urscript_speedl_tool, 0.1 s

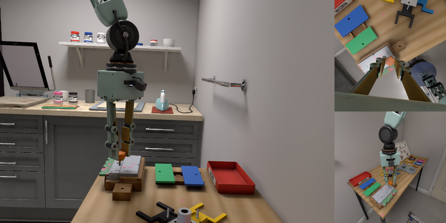R -135 248 797, 0 100 0, -62 0 -78, 35. Base. Camera 368, 1 15 99, 100 -4 0

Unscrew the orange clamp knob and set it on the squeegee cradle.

speedl(in_tool([0.079, 0.050, 0.009, 0.01, 0.00, 0.62]), a=5)
rq_move(219)
set_base([0.000, 0.000, 0.00])
